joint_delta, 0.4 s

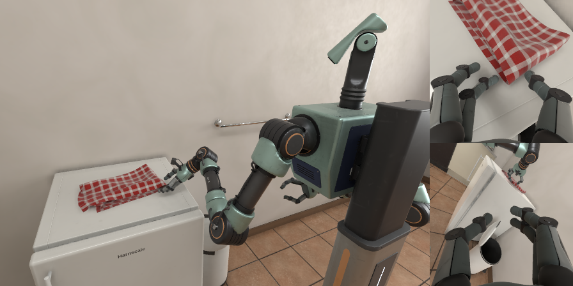R joints -39 5 122 90 -68 -50, 277 -33 845, 32 94 -12, 70 -15 70, 30, tips 0 -24 145, 12 23 147, -12 23 146. L joints 0 25 119 -19 -93 160, 487 473 881, 41 65 -63, 90 -42 16, 61, tips 0 50 146, 12 -44 147, -12 -12 147. Torso joints 659. Camera -395 687 1419, 83 -43 -35, -44 -90 4

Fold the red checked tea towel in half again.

R500500500500500500501t500500500i500501499m500500500 L507491484494511497501t500499500i500500500m500500500
